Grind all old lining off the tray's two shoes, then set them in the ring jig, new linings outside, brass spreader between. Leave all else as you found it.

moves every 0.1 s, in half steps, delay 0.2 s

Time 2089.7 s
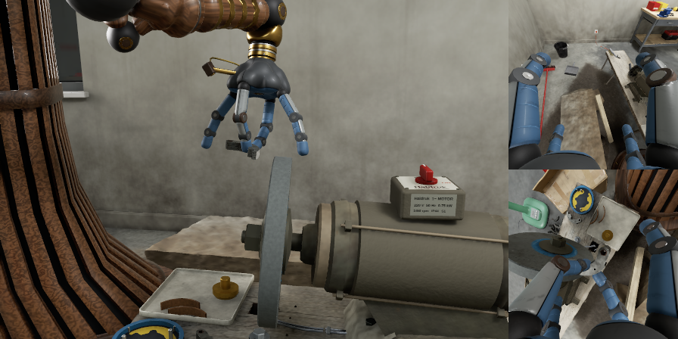C513 R493537488492597478537523590009t500482679i615500677m500511675r384500677e442461415 L519442632579550465508434425195t500610679i610500679m500390679r390500679e385475664

R451466485525432485500e442384393
R468478492515456489500e457416430
R487492498
R500500503501498501500
hold
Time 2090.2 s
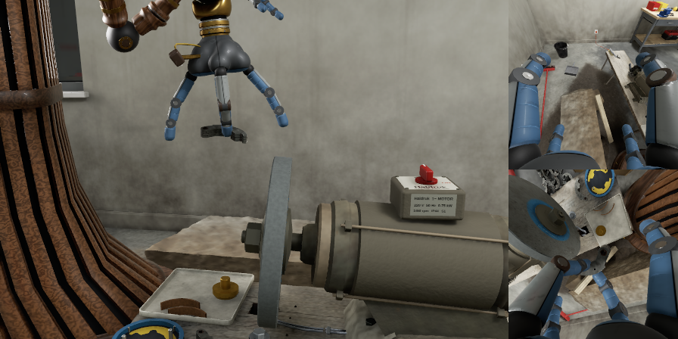C513 R482528485510599499487503599009t500482679i615500677m500511675r384500677e433441395 L519442632579550465508434425195t500610679i610500679m500390679r390500679e385475664

hold
hold
Rt499517490m502484490
hold
hold
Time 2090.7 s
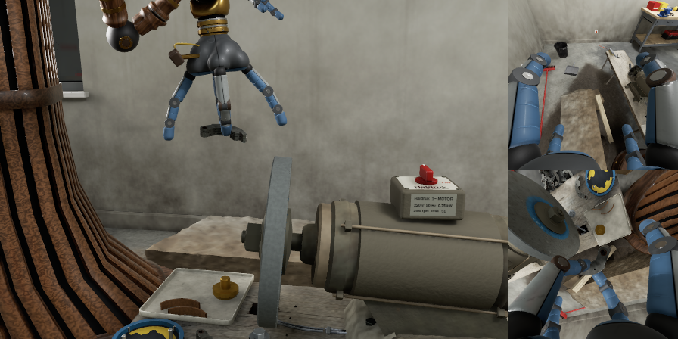C513 R482528485510600499487502599009t500482679i615500677m500511675r384500677e433441395 L519442632579550465508434425195t500610679i610500679m500390679r390500679e385475664

hold
hold
hold
hold
hold
